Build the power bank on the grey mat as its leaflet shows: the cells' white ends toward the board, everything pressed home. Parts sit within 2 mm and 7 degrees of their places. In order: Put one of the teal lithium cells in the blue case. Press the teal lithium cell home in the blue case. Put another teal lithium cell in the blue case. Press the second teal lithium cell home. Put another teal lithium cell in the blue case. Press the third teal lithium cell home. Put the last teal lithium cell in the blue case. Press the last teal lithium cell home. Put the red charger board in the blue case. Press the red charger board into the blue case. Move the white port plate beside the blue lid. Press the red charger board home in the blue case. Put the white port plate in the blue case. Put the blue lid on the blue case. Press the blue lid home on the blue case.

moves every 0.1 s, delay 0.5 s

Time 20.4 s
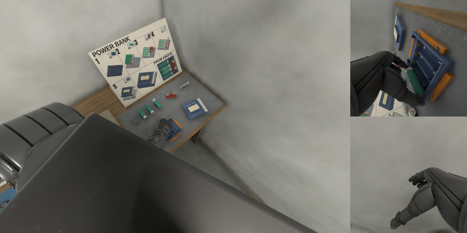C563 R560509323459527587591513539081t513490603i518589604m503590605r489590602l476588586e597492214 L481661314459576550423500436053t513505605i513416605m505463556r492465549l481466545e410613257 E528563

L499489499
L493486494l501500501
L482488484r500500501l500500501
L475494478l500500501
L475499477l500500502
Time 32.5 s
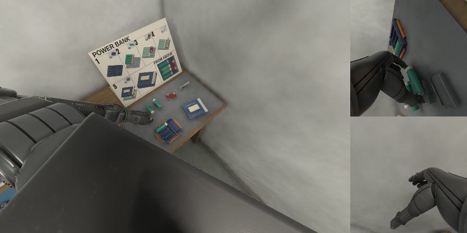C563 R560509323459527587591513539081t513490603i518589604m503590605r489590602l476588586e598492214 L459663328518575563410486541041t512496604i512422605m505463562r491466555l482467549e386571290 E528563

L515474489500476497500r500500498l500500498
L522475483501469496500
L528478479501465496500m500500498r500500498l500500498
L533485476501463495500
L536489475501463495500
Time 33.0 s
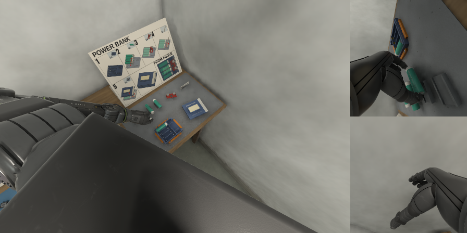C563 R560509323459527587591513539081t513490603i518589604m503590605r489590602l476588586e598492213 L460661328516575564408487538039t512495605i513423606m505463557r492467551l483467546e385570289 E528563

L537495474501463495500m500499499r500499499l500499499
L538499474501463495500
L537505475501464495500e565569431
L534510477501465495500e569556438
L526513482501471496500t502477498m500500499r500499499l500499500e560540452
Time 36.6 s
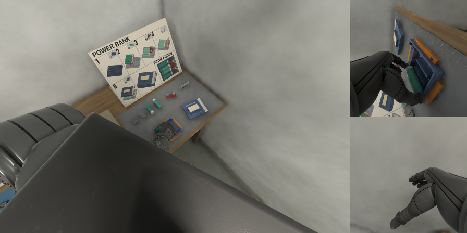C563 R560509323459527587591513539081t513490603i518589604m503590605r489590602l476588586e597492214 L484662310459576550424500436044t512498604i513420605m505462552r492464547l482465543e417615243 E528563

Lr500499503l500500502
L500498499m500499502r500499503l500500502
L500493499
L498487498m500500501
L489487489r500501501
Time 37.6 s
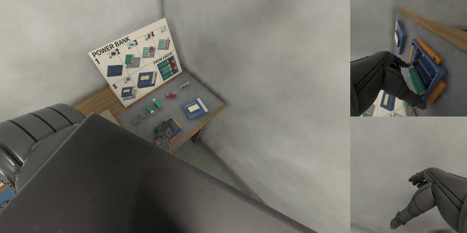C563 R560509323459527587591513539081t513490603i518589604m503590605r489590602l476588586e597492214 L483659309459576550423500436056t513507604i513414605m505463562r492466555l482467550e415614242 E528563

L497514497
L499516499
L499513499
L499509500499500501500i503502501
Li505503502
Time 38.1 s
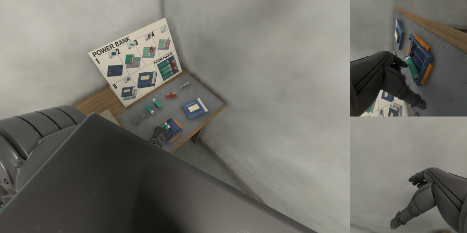C563 R560509323459527587591513539081t513490603i518589604m503590605r489590602l476588586e597492214 L476659303459576550423501436056t513507604i513414605m505464562r492466555l482467550e409608237 E528563

hold
Li507504502
Li507505502
L499503501i508505502
L499497500i509504502
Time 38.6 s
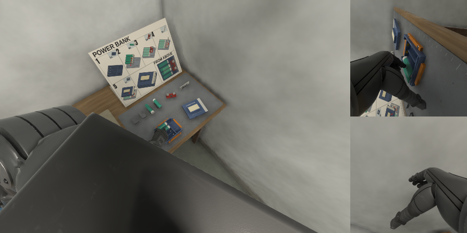C563 R560509323459527587591512539081t513490603i518589604m503590605r489590602l476588586e597493215 L476663303459576551423502436057t513507604i509412604m505464562r492466555l482467550e410609237 E528563

L498490501498502502500i509504502
L496484504498510502500i509504502
L494481509499519501500i506502501e465481533
L490480517500528500500e451469554
L487483525500534500500i496495498
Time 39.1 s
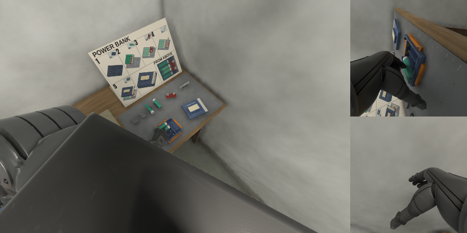C563 R560509323459527587591513539081t513490603i518589604m503590605r489590602l476588586e597493214 L476662303459576551423502436056t513507604i510415605m505464562r492466555l482467550e409609237 E528563

L485486531500538500500i495494498
L484490535500540500500i495494498
L484492536500540500500
L484494536500540500500
L483496537500540500500
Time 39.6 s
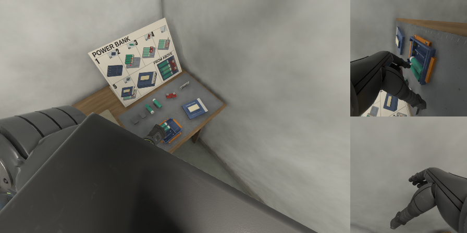C563 R560509323459527587591513539081t513490603i518589604m503590605r489590602l476588586e597492214 L474656307472576559410501457053t513507604i518420607m505464562r492466555l482467550e396601250 E528563

L483498537501540500500
L483500538501541500500
L484501538500541499500
L483503538500540500500
L484506535500538500500
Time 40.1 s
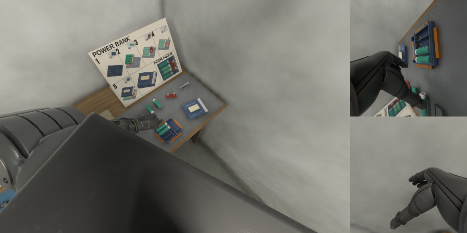C563 R560509323459527587591513539081t513490603i518589604m503590605r489590602l476588586e598492214 L469653321507576565400500510055t513507604i513415605m505464562r492466555l482467550e384577280 E528563

L486508527500532501500
L490510518499525501500
L495507509499515501500
L498504503
hold
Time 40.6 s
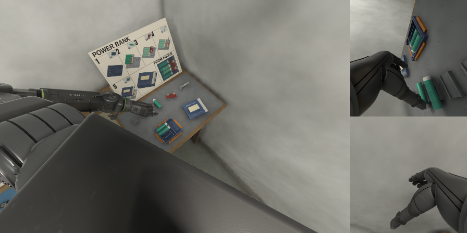C563 R560509323459527587591513539081t513490603i518589604m503590605r489590602l476588586e597492213 L464654336541574553420501560055t513507604i513415605m505464562r492466555l482467550e387571293 E528563

hold
hold
hold
hold
hold
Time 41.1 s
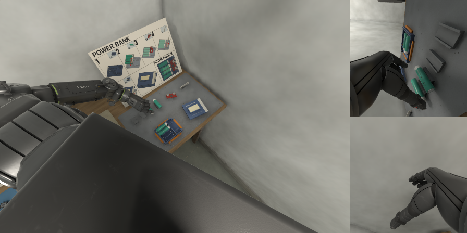C563 R560509323459527587591513539081t513490603i518589604m503590605r489590602l476588586e597492213 L462657341551575542436501576055t513507604i513415605m505464562r492466555l482467550e391577295 E528563

L501499499
hold
hold
L501499498
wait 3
L501506499501500500500
L502512498
L502516498
L501515498
L501511498
hold
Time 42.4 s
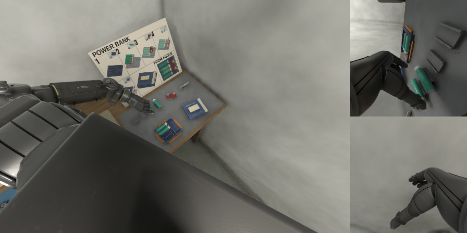C563 R560509323459527587591513539081t513490603i518589604m503590605r489590602l476588586e597492213 L462657341551575542436501576055t513507604i513415605m505464562r492466555l482467550e391578295 E528563

hold
L500500499
hold
hold
L500499499t500494500i500505500
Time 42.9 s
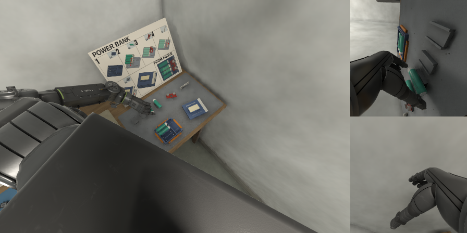C563 R560509323459527587591513539081t513490603i518589604m503590605r489590602l476588586e597492213 L463662341551575543436500576055t513507604i513415605m505464562r492466555l482467550e393583294 E528563

Lt500488500i500511500
Lt500488500
Lt500496500
Lt500497500i500498500
Lt500488501i500508502m500500498r500500498l500500499
Lt500478499i501517501m500500497l501500498
Lt500479499i501522501r500500497
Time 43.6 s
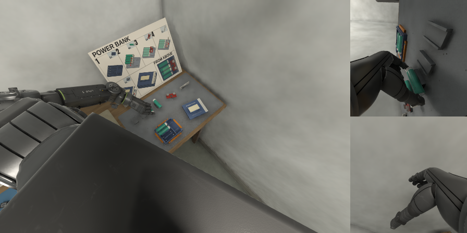C563 R560509323459527587591513539081t513490603i518589604m503590605r489590602l476588586e597492213 L463663341551575543436500576042t513499604i513424606m505464562r492466555l482467550e393583294 E528563

L501495498500498500500t500479498i501523499m500500497l501500498
L502487497500494500500t501479498i501523499m500500497r500500498l500500498
L505480491500486500500r500500498l500500498
L512476483500476500500t502478498m500500497r500500498l500500498
L519476474500467500500
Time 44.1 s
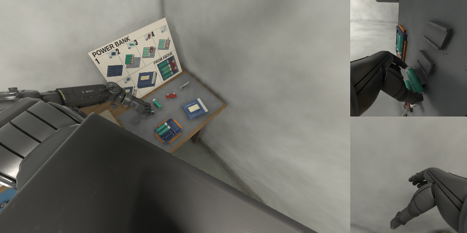C563 R560509323459527587591513539081t513490603i518589604m503590605r489590602l476588586e597492213 L463663341551575543436500576039t513495605i513423606m505464560r492466553l482467548e393583294 E528563

L525479467500461500500m500500497r500500498l500500498
L529484463499458499500
L530488461499457499500
L530492461499457499500m500499499r499499499l500499499e505532485
L529495460499457500500e512553473
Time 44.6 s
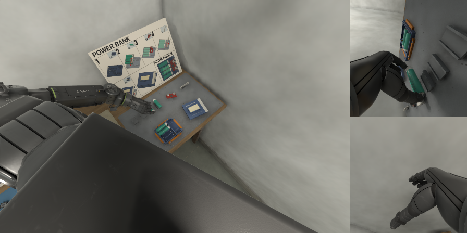C563 R560509323459527587591513539081t513490603i518589604m503590605r489590602l476588586e598492213 L465656337540575553421500561039t513496605i513424606m505463556r492467550l482467546e388574293 E528563

L530498460499457501500e521571460
L530500460499457501500
L530503461499457501500t500478498r500499499l500499499
L530507463500458501500
L527511468500461500500e564568425
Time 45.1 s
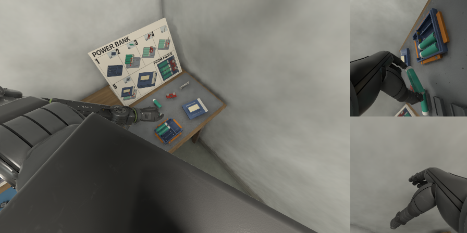C563 R560509323459527587591513539081t513490603i518589604m503590605r489590602l476588586e597492214 L475652324506575565400501508040t513496605i513424606m505463553r492466548l482466544e388578289 E528563

L521513476500468500500e560549430
L513512485500477500500e546530445
L506508492
hold
hold
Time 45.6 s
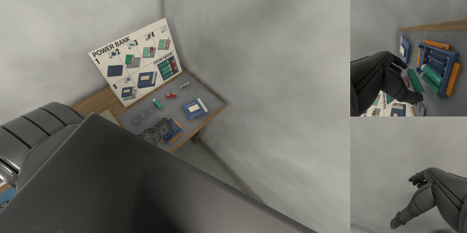C563 R560509323459527587591513539081t513490603i518589604m503590605r489590602l476588586e597492214 L485654310469576557412500452040t513496605i513424606m505462553r492465547l482465543e404609265 E528563

hold
L500500499500500500500
hold
L499502499
L498507499e501500493
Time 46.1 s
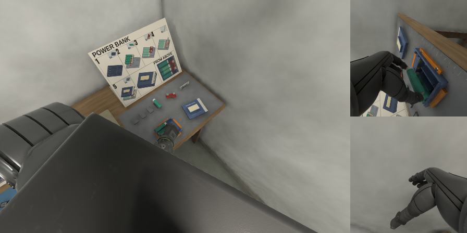C563 R560509323459527587591513539081t513490603i518589604m503590605r489590602l476588586e597492214 L488657306458576550423500436040t513496605i513424606m505462553r492465547l482465543e415616252 E528563

L497511499e503500489
L498512498e505500486
L499510498e504500489
hold
hold
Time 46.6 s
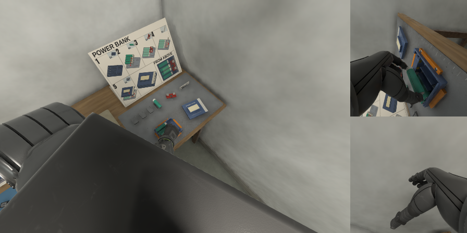C563 R560509323459527587591513539081t513490603i518589604m503590605r489590602l476588586e597492214 L488658306458576550423500436040t513496605i513424606m505462553r492465547l482465543e416616251 E528563

hold
hold
hold
hold
L499500500
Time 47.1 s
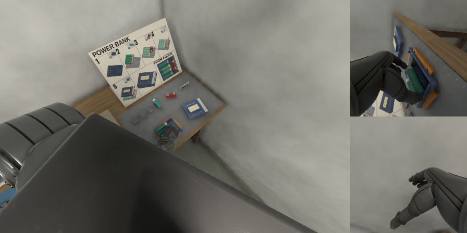C563 R560509323459527587591513539081t513490603i518589604m503590605r489590602l476588586e597492214 L488662306458576550423500436040t513495605i513424606m505462553r492465547l482465543e417616247 E528563

L499501500500499500500
hold
hold
L499500499
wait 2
Lt501489500i501511501
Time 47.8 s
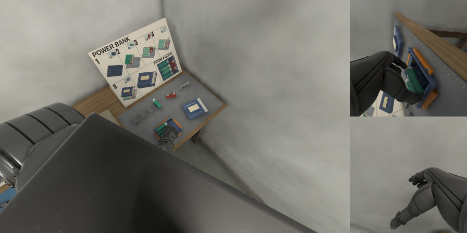C563 R560509323459527587591513539081t513490603i518589604m503590605r489590602l476588586e597492214 L488662306458576549424500435040t512495605i513424606m505462553r492465547l482465543e417616247 E528563

Lt500501500i500501500
Li500499500
Lt500502500i500499500
Lt500502500i500499500
Lt500503500i500498500
Lt500508500i500494499m500501503r500501503l500501503
Li500493499m500500505
Li500496499m500500505r500502504l500502505
Lt501502500m500500505r500500505
Lm500500504r500500504l500500502
Li500499500m500500503l501500501
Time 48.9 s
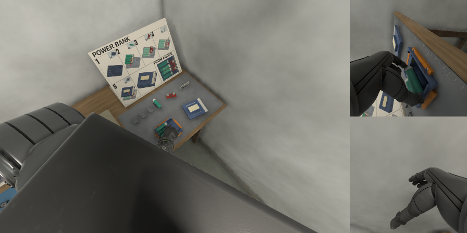C563 R560509323459527587591513539081t513490603i518589604m503590605r489590602l476588586e597492214 L487662306458576549424500435048t512501605i512418606m505463554r492465548l482465543e417616247 E528563

L499496500m500500502r500500502l501500501
L499489500
L493486494l500500501
L483488484l500500501
L476494477
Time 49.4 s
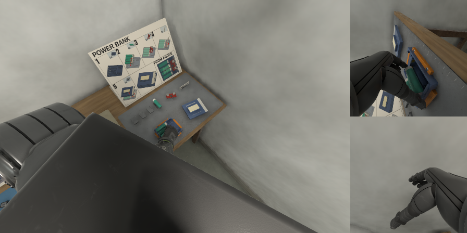C563 R560509323459527587591513539081t513490603i518589604m503590605r489590602l476588586e597492214 L487662306458576549424500435054t513506605i512416605m505463561r492466554l482467548e417616247 E528563

L476499477
L482503482
L489507490
L495511495
L498515498
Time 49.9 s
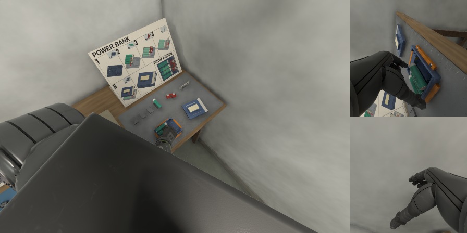C563 R560509323459527587591513539081t513490603i518589604m503590605r489590602l476588586e597492214 L484658302458576549424500435055t513507604i512415605m505463562r492466555l482467550e413613245 E528563

L499514499
L499511499i503501501
Li505502502
Li506503502
Li507503502
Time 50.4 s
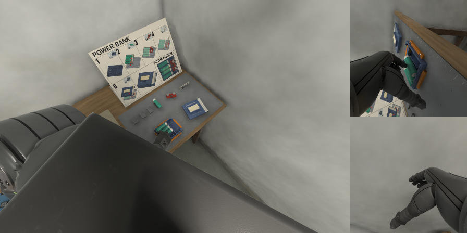C563 R560509323459527587591513539081t513490603i518589604m503590605r489590602l476588586e597492214 L479661298458576550424500435056t513507604i510414604m505463562r492466555l482467550e409610242 E528563

Li507504502
Li508504502
L500500500i509505503
L500493500498500501500
L499486503500498497500i510506503
L498482506502493490500
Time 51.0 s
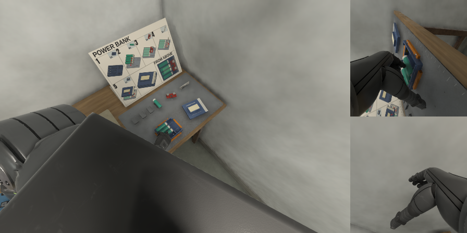C563 R560509323459527587591513539081t513490603i518589604m503590605r489590602l476588586e598493214 L479663298459576550424502435056t513506604i509413604m505463562r492466555l482467550e409610242 E528563

L496481513505488481500e493494497
L495482521507483474500i497498499e494494497
L493486527508481469500i495496499e495495498
L493488532508480466500i495496499
L492491534507480465500i497497499
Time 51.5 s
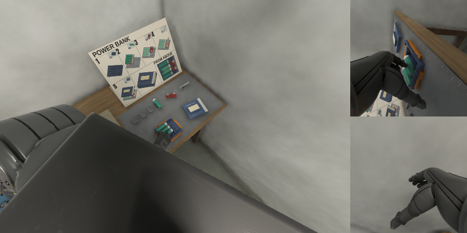C563 R560509323459527587591513539081t513490603i518589604m503590605r489590602l476588586e597492214 L479660298459577549425503434054t513506604i517416606m505463562r492466555l482467550e408609241 E528563

L491493535506481464500
L491495535504481464500
L491496536502481464500
L491497537499481464500e507506503
L491498538497481464500e508508506
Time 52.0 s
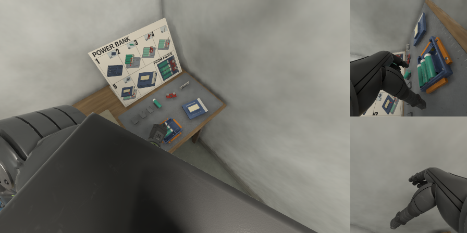C563 R560509323459527587591513539081t513490603i518589604m503590605r489590602l476588586e597492214 L478654308478584549449533421055t513507604i514415605m505463562r492466555l482467550e407608240 E528563

L490499539495481464500e509509509
L490501540492480465500
L491502539490480466500
L491503539487479468500
L492504538486478469500e515514522
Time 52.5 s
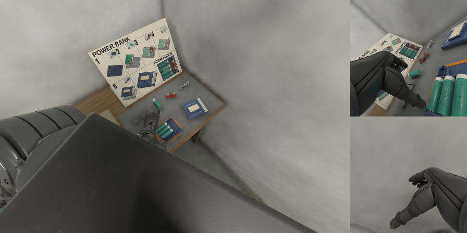C563 R560509323459527587591513539081t513490603i518589604m503590605r489590602l476588586e597492214 L476653322508587549493550414055t513507604i513415605m505463562r492466555l482467550e409609241 E528563

L492507537485477471500
L494509531486479474500
L495511523488483480500
L497509514491488486500
hold
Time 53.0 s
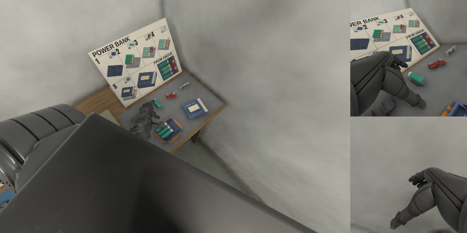C563 R560509323459527587591513539081t513490603i518589604m503590605r489590602l476588586e597492214 L473654338535583544537531412055t513507604i513415605m505463562r492466555l482467550e414614246 E528563

hold
hold
L500500499500499500500
hold
hold
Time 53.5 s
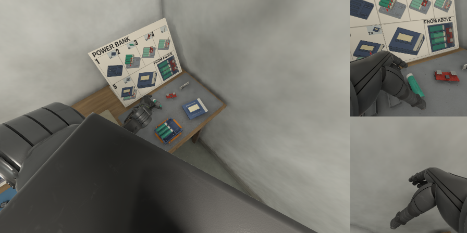C563 R560509323459527587591513539081t513490603i518589604m503590605r489590602l476588586e597492214 L472657348549577541562502422055t513507604i513415605m505463562r492466555l482467550e419618252 E528563

hold
L500506499
L500512499
L500516499
L500516499
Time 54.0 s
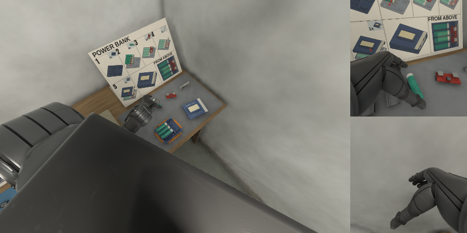C563 R560509323459527587591513539081t513490603i518589604m503590605r489590602l476588586e597492214 L472658349549577541564500423055t513507604i513415605m505463562r492466555l482467550e420619252 E528563

L500511499
L500506499
hold
hold
hold
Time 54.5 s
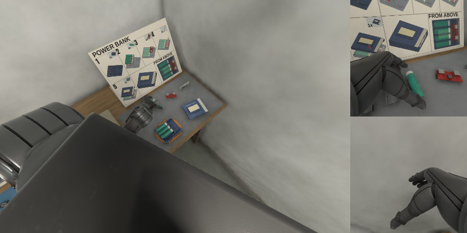C563 R560509323459527587591513539081t513490603i518589604m503590605r489590602l476588586e597492214 L472661349549577541564500423055t513507604i513415605m505463562r492466555l482467550e422619251 E528563

Lt500497500i500502500
Lt500491500i500508500
Lt500489500i500511500
Lt500494501i500505501
Lt499500500i499500500
Lt500493500i500508500r500500499
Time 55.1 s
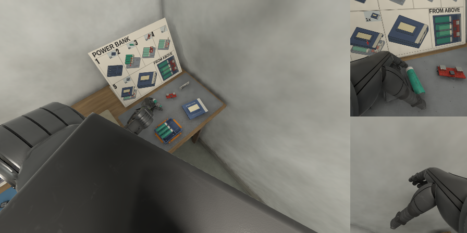C563 R560509323459527587591513539081t513490603i518589604m503590605r489590602l476588586e597492214 L472664349549577541564500423055t513507604i513415605m505463562r492466555l482467550e422620251 E528563

Lt501483499i501518499m500500497r500500498l500500498
Lt501475498i502525498l501500498
L500498499i502523498r500500497
L500492498502503502500t501475498i501524498m500500497l501499498e493497502
L501484496505506506500r500500498e488495501
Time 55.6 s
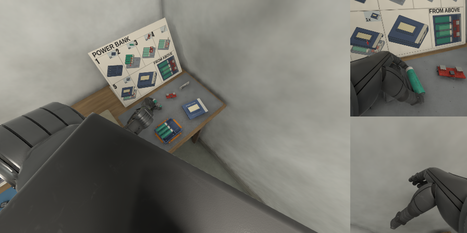C563 R560509323459527587591513539081t513490603i518589604m503590605r489590602l476588586e597492214 L472664349549577541564500423043t513499605i513422606m505463562r492466555l482467550e422620251 E528563

L504478488509513513500t502476498m500500497r500500498l500500498
L509475480513518520500
L513477471515522526500m500500498r500500498l500500498
L516480465516523530500e485489484
L518485461515523533500i503524498m500500498r500500498l500499498e486489485
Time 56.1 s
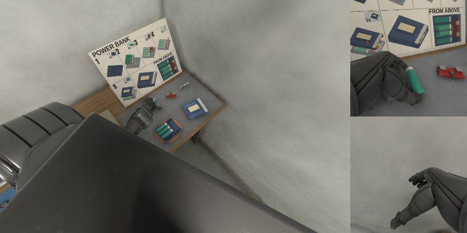C563 R560509323459527587591513539081t513490603i518589604m503590605r489590602l476588586e597492214 L472663349549577541563501422040t512497605i512425605m505463558r492466552l483467547e421619251 E528563

L519489459514523534500
L519492459511522535500
L519494459509521536500t501476498m500499498r500499499l500499499
L519496459506521537500
L519498460504520538500
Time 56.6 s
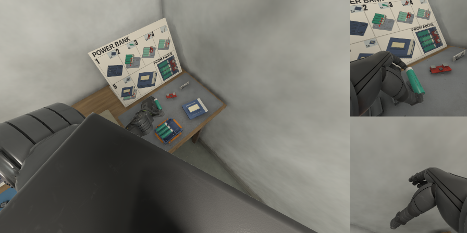C563 R560509323459527587591513539081t513490603i518589604m503590605r489590602l476588586e597492214 L475654340535582544537531412040t513497605i512425605m505463555r492466550l482466545e415615247 E528563

L519500461501520538500e500501504
L518502462498520538500r500499499
L518504463496521538500
L517506464494521537500
L516509465492521536500e515508497
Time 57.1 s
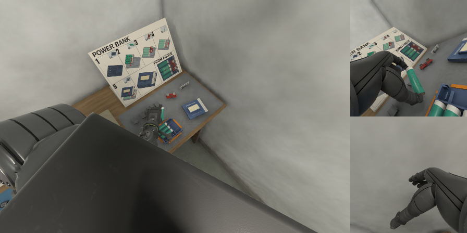C563 R560509323459527587591513539081t513490603i518589604m503590605r489590602l476588586e597492214 L482652324507587550490550414041t512497605i513425606m505462552r492466548l482465543e412613244 E528563

L515511468491521535500e520509490
L512513475492518529500e521507485
L508513483493515523500e518505484
L504509490496510514500e512503488
Le506501493
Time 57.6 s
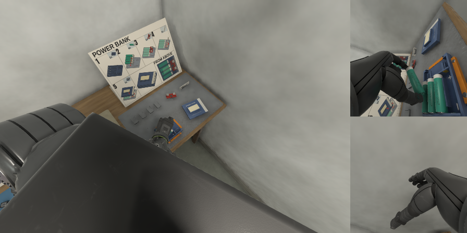C563 R560509323459527587591513539081t513490603i518589604m503590605r489590602l476588586e597492214 L488653310476583550445531422041t512497605i513425606m505462552r492465547l482465543e415615245 E528563

L500502498
hold
hold
hold
L500504499
